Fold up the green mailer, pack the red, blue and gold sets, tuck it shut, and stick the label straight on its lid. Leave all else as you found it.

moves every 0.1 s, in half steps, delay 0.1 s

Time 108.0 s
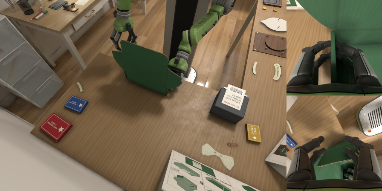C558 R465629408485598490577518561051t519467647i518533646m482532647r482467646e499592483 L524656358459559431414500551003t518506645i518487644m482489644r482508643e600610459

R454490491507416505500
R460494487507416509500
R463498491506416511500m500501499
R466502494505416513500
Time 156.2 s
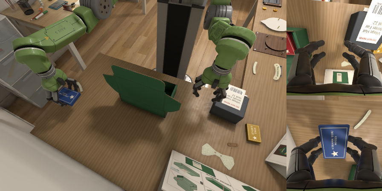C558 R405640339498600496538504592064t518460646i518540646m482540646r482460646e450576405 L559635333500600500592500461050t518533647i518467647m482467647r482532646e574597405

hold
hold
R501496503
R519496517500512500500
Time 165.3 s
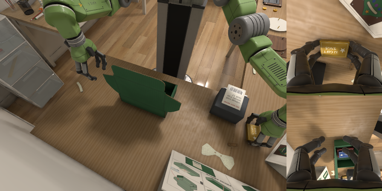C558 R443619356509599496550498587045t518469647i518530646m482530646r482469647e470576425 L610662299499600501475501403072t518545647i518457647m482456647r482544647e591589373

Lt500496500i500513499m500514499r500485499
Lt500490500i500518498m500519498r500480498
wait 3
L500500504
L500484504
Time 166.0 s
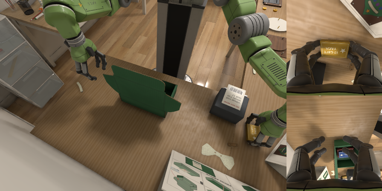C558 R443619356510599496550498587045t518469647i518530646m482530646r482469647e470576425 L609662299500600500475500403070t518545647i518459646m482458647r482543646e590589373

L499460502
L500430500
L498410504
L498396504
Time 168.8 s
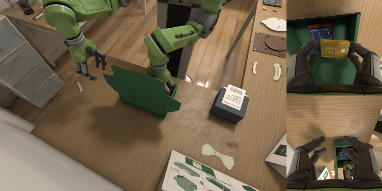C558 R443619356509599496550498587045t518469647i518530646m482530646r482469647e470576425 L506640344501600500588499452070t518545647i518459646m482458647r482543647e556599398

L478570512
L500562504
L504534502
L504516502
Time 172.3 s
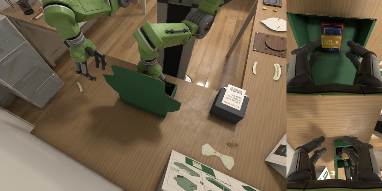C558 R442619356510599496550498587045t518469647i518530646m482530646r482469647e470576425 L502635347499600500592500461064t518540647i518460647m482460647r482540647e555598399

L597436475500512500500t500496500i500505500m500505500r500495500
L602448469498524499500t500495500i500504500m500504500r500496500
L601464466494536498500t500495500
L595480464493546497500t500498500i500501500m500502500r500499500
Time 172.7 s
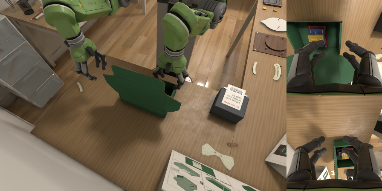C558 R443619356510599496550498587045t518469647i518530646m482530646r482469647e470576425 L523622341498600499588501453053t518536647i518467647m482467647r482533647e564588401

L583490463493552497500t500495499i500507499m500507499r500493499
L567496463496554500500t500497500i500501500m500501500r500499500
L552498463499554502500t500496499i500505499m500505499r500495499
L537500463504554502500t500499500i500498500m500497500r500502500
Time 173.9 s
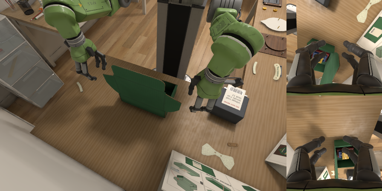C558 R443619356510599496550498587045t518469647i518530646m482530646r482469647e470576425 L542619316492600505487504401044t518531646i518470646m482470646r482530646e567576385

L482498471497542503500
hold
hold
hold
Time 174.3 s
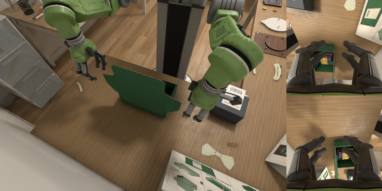C558 R443619355510599496550498587045t518469647i518530646m482530646r482469647e470576425 L538619309492599507459502409044t518531646i518470646m482470646r482530646e565572378

L501498503499500502500
hold
hold
hold
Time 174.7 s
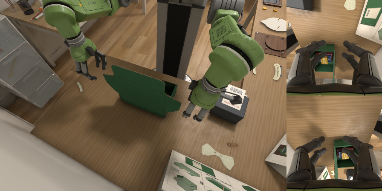C558 R443619356510599496550498587045t518469647i518530646m482530646r482469647e470576425 L538619310491599506459502409044t518531646i518470646m482470646r482530646e565573378

hold
hold
hold
R517498490t500505500i500496500m500496500r500505500 L484498508500502500500t500495500i500505500m500505500r500495500
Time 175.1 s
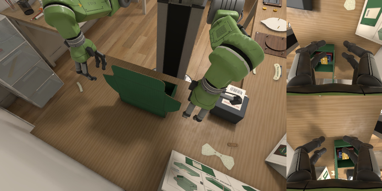C558 R443619356510599496550498587045t518469647i518530646m482530646r482469647e470576425 L538619309491599506459502409044t518531646i518470646m482470646r482530646e565573378

R535500478 L466500514
R541500474t500505500r500505500 L457500519498502499500t500495500
R542500477t500505500i500496501m500496501r500505500 L457498521t500495500i500504500m500505500r500495500
R542498478t500505500i500496501m500496501r500505500 L458498523t500495500i500504500m500505500r500496500
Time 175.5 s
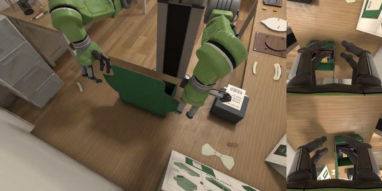C558 R450619351509599497550498587036t518474647i518526646m482526646r482474647e471576423 L531619312491599506458501409035t518525646i518475646m482474646r482525646e563573379

R540498482t500505500i500496500m500496500r500505500 L460498522t500495500i500504500r500496500
R532496485t500505500i500494500m500495500r500505500 L468498519t500495500i500504500m500505500r500496500
R524498488t500505500i500494500m500494500r500505500 L477498514t500495500i500504500m500504500r500496500
R515500495500504500500t500505500i500495500r500505500 L488500508502496501500t500495500i500504500m500504500r500496500
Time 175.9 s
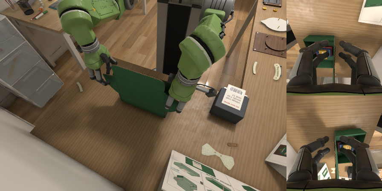C558 R457619347509600497550498587027t518480647i518522647m482522647r482479647e474576420 L523619316491599505458501409025t518520646i518479646m482479646r482521646e560574381

R506498502500508500500t500505500i500494500m500495500r500505500 L498500506502492501500t500495500i500504500m500505500r500496500
R501498507498516499500t500505500i500494500m500494500r500505500 L504498506500484500500t500495500i500504500r500496500
R503498508498522499500t500505500i500495500m500494500r500505500 L505498509498476499500t500495500i500504500m500505500r500496500
R506500511500530500500t500505500i500494500m500494500r500505500e504504510 L505498513498466499500t500495500i500504500m500505500r500496500
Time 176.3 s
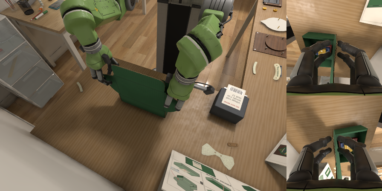C558 R459619346509599495557499582012t518487647i518515647m482515647r482485647e475577420 L522619317491599505466502406013t518513646i518484646m482484646r482516646e559575382

R508498512500538500500t500505500i500494500m500494500r500505500 L505498515500458500500t500495500i500504500m500505500r500496500
R512498512499546502500t500505500i500494500m500499500r500505500 L501500518500452500500t500501500i500504500m500505500r500496500
R512500512501552503500t500499500i500494500r500505500 L500500520500446500500i500504500m500500499r500495500
R515500511500554500500i500495500m500500499r500505500 L499500519500442500500i500504500m500499499r500495500
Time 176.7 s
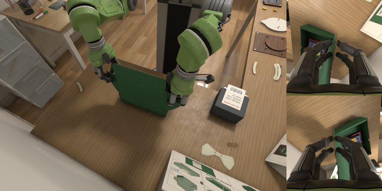C558 R461619348506600492580499561001t518491647i518508647m482512648r482491647e476580424 L523619320490600501499501400008t518512647i518488646m482488647r482512646e561579385

R516500509500556500500t500506497i500493497m500489496r500507497 L496500520500440500500i500504500m500499500r500495500
R516500509500556500500t500518492i500481489m500477489r500518490 L495500522500438500500i500505500r500495500
R517498507500556500500t500526487i500471480m500467481r500528481 L494500519500438500500i500505500m500501500r500496500
R517498505500558500500t500526485i500469477m500467479r500531478 L490500518500438500500t500493497i500505498m500508497r500495498
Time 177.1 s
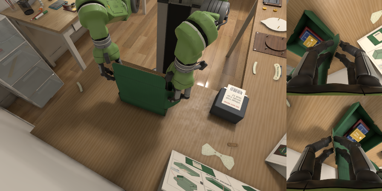C558 R464619350503600490597500522000t518491647i518505646m482508646r482495646e478584426 L522619324491599496544500410007t518516648i518493647m482484648r482506647e561584390

R519498501500558500500i500469478m500468480 L489498517500438500500t500483492i500517490m500521490r500483490
R520498500500556500500 L487498516500438500500t500475487i500526482m500532482r500473482
R520496500500556500500 L486498514500440500500t500475486i500527481m500533480r500471479
R518498499500550500500t500524486m500469481 L485498511500446500500t500477487i500526482m500530482
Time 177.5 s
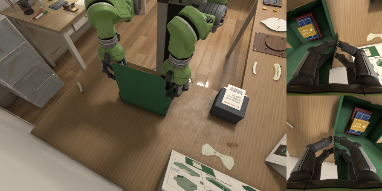C558 R467619350498600490598500479000t519492646i518504646m482507646r482495645e481587426 L520619327494599492580500439000t518512646i518498644m482490645r482503645e560588392

R517500501497542501500m500470481r500530480 L486498512499456502500t500477488m500529483
R519504512485528505500e514520534 L495502522487470510500r500471480e518508540
R523510527472516510500 L505508535472482514500
R524516540464506513500i500470480 L513514547464492518500
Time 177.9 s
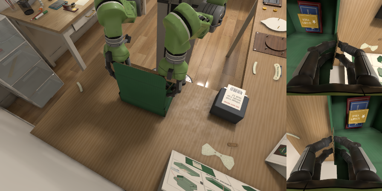C558 R469620351492598485588500453000t518492646i518504645m482506645r482494646e483590429 L519620329494598483594500465000t518511645i518498644m482491645r482504645e561590396

R523522542461502516500 L516520546464498518500
R521526537461502516500m500471482r500532479 L513524540464500518500
R518530534463500515500r500533478 L511528535463500517500
R516534528465500516500 L510532532464500518500
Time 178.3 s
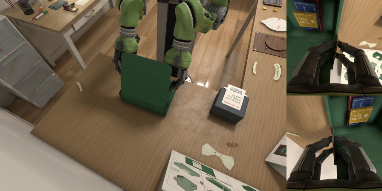C558 R473624359479588458588497452000t518492646i518504645m482506646r482494646e486603451 L522624337482588457594502467000t518510645i518498644m482491645r482504645e573602416

R515536526466500514500r500532478 L509534530467500517500
R513538525466500514500r500531479 L508536527467502517500
R510540522468498515500e476510594 L508538523466502514500t500479489i500527482m500527484
R508540518470496516500r500532478 L508538518468504510500
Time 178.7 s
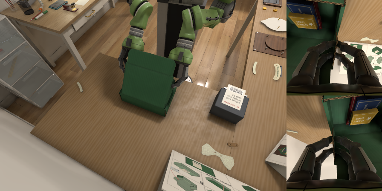C558 R476630365470571437588496453000t518492646i518504645m482506646r482494646e485607474 L525630343472571436593505465000t518509645i518497644m482492645r482504645e590607435

R506538516473494517500 L506536516468506508500
R504536510476496516500 L506534511472506506500
R503534508479496513500 L505530509476506505500t500482491m500525485r500469479
R502530505483496510500 L503528508479504504500
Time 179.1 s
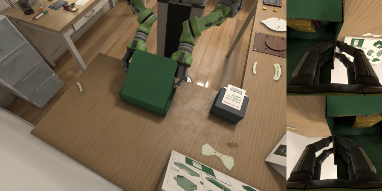C558 R477636368464553423590499457000t518492646i518505645m482507646r482494645e479607489 L526636346466553422592503461000t518508645i518495644m482492645r482505645e603606445

R502528505485498509500 L504524506482504501500
R501520503493498506500i500470480r500531479 L501518503489504500500
hold
hold
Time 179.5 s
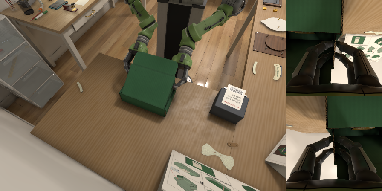C558 R477639369463544418591499459000t518493646i518505646m482506646r482494645e475607493 L526639347463543418591502460000t519508645i518495644m482493645r482505645e608605447

R499506497502500501500 Li500530480r500468477
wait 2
Rt500518490i500476485m500477487r500525485
Rt500506497i500491496m500492496r500509496
Rt500499500i500501500m500501500r500499500
Rt500499500m500501500r500499500
Rt500498500i500501500m500502500r500499500
Rt500498500i500502500m500502500r500499500
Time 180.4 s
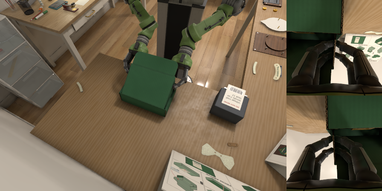C558 R478639369463544418591500459000t518491646i518507646m482508646r482492646e475607493 L526639347463543418591502460000t519508645i518495644m482493645r482505645e608605447

Rt500494500i500507500m500506500r500494500
Rt500493500i500510500m500508500r500491500
Rt500495500i500508500
Rr500496500 Lt500484491m500524486
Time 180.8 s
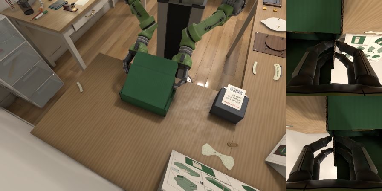C558 R477639369463544418591500459011t518485646i518512646m482513646r482487646e475607492 L526639347463543418591502459000t519508645i518495644m482493645r482505645e608605447

R503500503
R513496525
R523490549
R523490555 Li500531479r500467477
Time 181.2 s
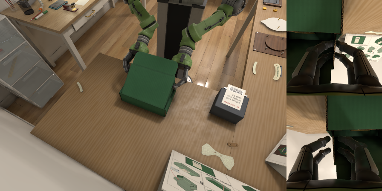C558 R479639371463544418591500459018t518483646i518517646m482517646r482483646e473606493 L526639347463543418591502459000t519508645i518495644m482493645r482505645e608605447

R512494548499502502500
R487498540501506503500
R462500534502512505500
R438498530503518508500
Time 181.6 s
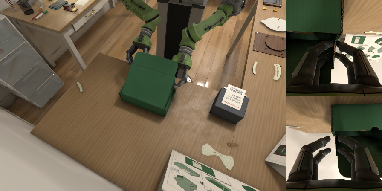C558 R481637382461544419590501457018t518483646i518517646m482517646r482483646e462602496 L526639347463543418591502460000t519508645i518495644m482493645r482505645e608605447

R424494527508520508500
R437478515522516500500
R462458503536510491500 Lm501523487
R482436497549506481500
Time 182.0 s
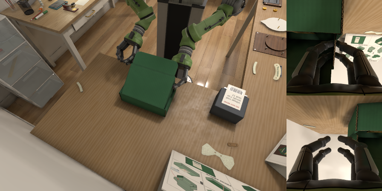C558 R466635388450549429584508447018t518483646i518517646m482517646r482483646e469599504 L526639347463543418591502460000t519508645i518495644m482493645r482505645e608605447

R495422496558502476500
R506418496557498472500
R513420495554496470500
R534430486547494465500
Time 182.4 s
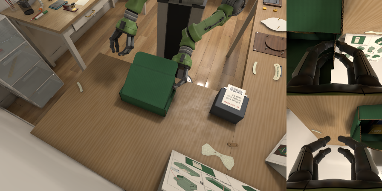C558 R465621389460580455585514450018t518483646i518517646m482517646r482483646e485602487 L526639347463543418591502460000t519508645i518495644m482493645r482505645e608605447

R561444473539492458500 Lt499485492i501532478m501523487r501467476
R590464462525494465500
R613488454509496478500
R614516455
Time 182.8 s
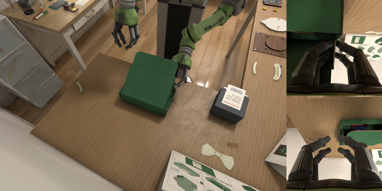C558 R478609384485596478590504458018t518483646i518517646m482517646r482483646e487589463 L526639347463543418591502460000t518508645i518495644m482493645r482505645e609605447

R599540459e509518463
R568546477499500497500e505516487
R534540501e500522506 Le498502499
R512528512m500500501
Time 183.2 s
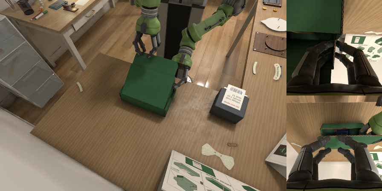C558 R498615376489597479591501459018t518483646i518517646m482517646r482483646e488591455 L526639347463543418591502460000t518508645i518495644m482493645r482505645e609605447

Ri500500501m500499500r500501500
Rt501503499i500495499m500494498r500506498
Rt501507498i500490497m500489496r500511496
Lt500486493i501531479m501521489r501467477
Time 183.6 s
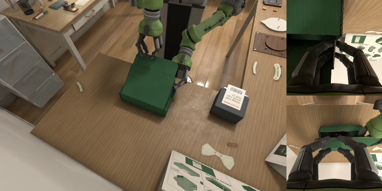C558 R500617377490597478591500459016t518484646i518516646m482516646r482484646e488593456 L527640347462542417591501459000t518508645i518495644m482493645r482505645e609605448

Rt500504499i500495498m500495498r500505498 Lt500493497i500516491m500511495r500483491
Rt500495501i500506501m500506501r500494501 Lt500500499i500501500m500501500r500499500
Rt500488502i500515503m500515503r500485503 Lt500501500i500499500m500499500r500501500
Rt500487503i500516504m500516504r500484504 Lt500501500i500499500m500498500r500501500
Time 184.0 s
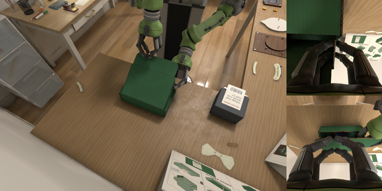C558 R500618377490597478591500459004t518489644i518508643m482509643r482492643e488593456 L527639347462542418591501459000t518509646i518494645m482492645r482506645e608605448

Rt500486504i500514503 Lt500502500i500499500m500498500r500501500
Rt500490503i500509502 Lt500503500i500498500m500497500r500502500
Rt500498500i500503500m500502500 Lt500506500i500492500m500493500r500508500
R499500502 Li500492501m500493501r500510500
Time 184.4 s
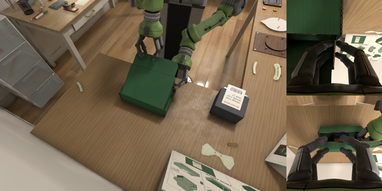C558 R500619377490597478591500459034t518474647i518524647m482524647r482477647e488594456 L526639347463543418591501459003t518511646i518492645m482490645r482509646e608605447

Ri500499500 Lt500504501m500496501r500507501
Lm500498501
L508496516i500498501
R499500502500502500500 L522490542500502500500
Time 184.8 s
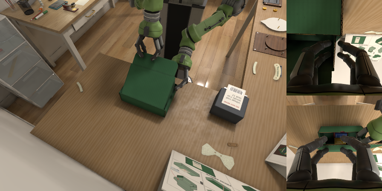C558 R500619377490597478591500459034t518475646i518525647m482524647r482476647e488594457 L526639347463544418591501459016t518516646i518484646m482484646r482517646e608605447

L527488555
Rr500499500 L527492550500502500500
L533496529499498497500
L544498503497490497500
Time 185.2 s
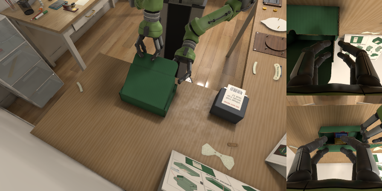C558 R500619377490597478591500458034t518475646i518525647m482524647r482476647e488594457 L531638355462544419591501458017t518517647i518483647m482483647r482517647e620600448

L556498480496484494500
L569496464495480491500
R500506504 L557490457505484487500
R504516510 L526482454520490484500
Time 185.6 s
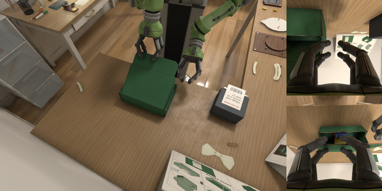C558 R500619377490597478591500458034t518475646i518524647m482524647r482476647e488594457 L544637353472544414594496467017t518517647i518483647m482483647r482517647e618596457

R505524513 L502476453531496483500
R505530515503500499500 L488474445539500479500
R508536516509500495500 L474468433547500476500
R509540519513500495500 L462464425554500475500
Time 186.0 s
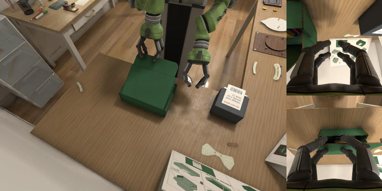C558 R501623380490597479591500458034t518475646i518524647m482525647r482476647e487596459 L547633343483563424595490470017t518517647i518483647m482483647r482517647e598603454

R508540518514500493500 L445466429556504480500
R508538518514500493500 L432470435557508487500
R508532516513500495500 L419480449560508491500
R506530511510500496500 L401496472560504491500
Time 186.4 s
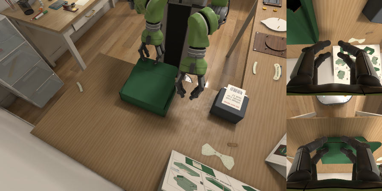C558 R503632384495599488591500458034t518475646i518524647m482524647r482476647e487598460 L536628328492590456592490462017t518517647i518483647m482483647r482517647e575604417

R503528508509500495500 L386512492558502492500
R500526504511500494500 L374534512544502493500
R500526504511500494500 L368556531525502493500
R500522504509500495500 L401566535510500496500
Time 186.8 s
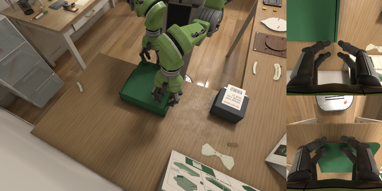C558 R504639386498600497591500458034t518475646i518524647m482524646r482476647e487599459 L512630325498600495591500458017t518517647i518483647m482483647r482517647e555591389

R502520505 L448562526
R503520503500500500500 L483550515
R504520502 L499536508
R502526501 L505520504
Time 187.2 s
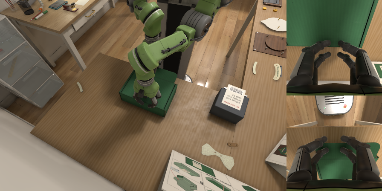C558 R504643386500600501591500458034t518475646i518524647m482524646r482476647e487601458 L497642330501600501591499458017t518517647i518483647m482483647r482517647e547593387

R502538501
R497544497 Lt500501500
R493546491
R491538481m500502501
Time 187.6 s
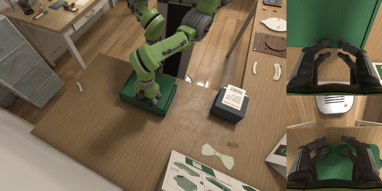C558 R504650386500600500591500458034t518475646i518524647m482524646r482476646e487604459 L497643330500600500591500458017t518516646i518484646m482483647r482517647e547594387

R488530476 Li500499501
R491522481 Lt500501501
Rm500504502 Li500498501
R503512508 Li500497501
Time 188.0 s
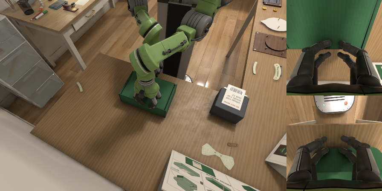C558 R502656382500600500591500458034t518475646i518524647m482522645r482475647e487606456 L497643330500600500591500458016t518517646i518485646m482483647r482517647e547594387

R510518524m500506502
R511518526m500505502
R509510521 Li500496502
R506504511
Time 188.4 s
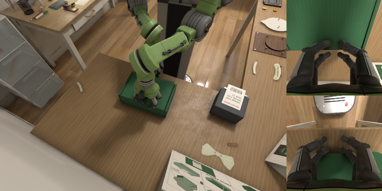C558 R504659386500600500591500458034t518475646i518524647m482526647r482475647e487607460 L497643330500600500591500458016t518517646i518484646m482483647r482517647e547594387

Lt500501501
Rm500500499
Rm500499499 Li500495502
Rm500499499
Rm500499499
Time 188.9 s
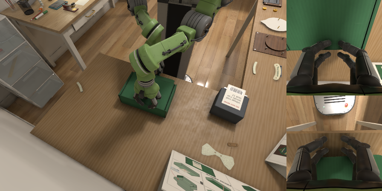C558 R505659387500600500591500458034t518475646i518524647m482526647r482475647e486608461 L497643330500600500591500457016t518517646i518484646m482483647r482517647e547594387

R496500500500498500500m500499500 L502510501500498500500t500506501i500490502m500495500r500504500
R488500497500494500500m500499500 L497498486500494500500t500513501i500482501m500490500r500510500
R486500496500492500500m500498500 L490490472502492505500t500521500i500475500m500485500r500515500
R493500497 L484490465506494518500t500520499i500476499m500482500r500518500
L482494464509498525500t500511499i500490499
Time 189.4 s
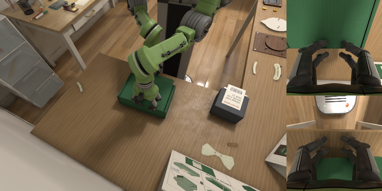C558 R503659387500600500592500461034t518475646i518524647m482526647r482475647e486607461 L497643328500600501592500460035t519525647i518474648m482478647r482522647e546592384

L483496463511500531500t500503500i500499500
L486508470510500528500
R501500503 L495536487i500503500
L502554505t500499500
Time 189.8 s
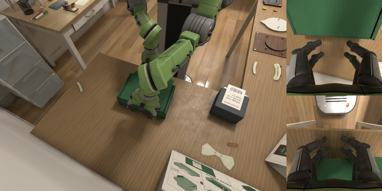C558 R503659386500600500592500462034t518475646i518524647m482524647r482475647e486607461 L491642319480597509590522462063t519539647i518460647m482462647r482537647e547590377

L509544521
R498494499 L509524525
R496480490 L508510516
R493468480
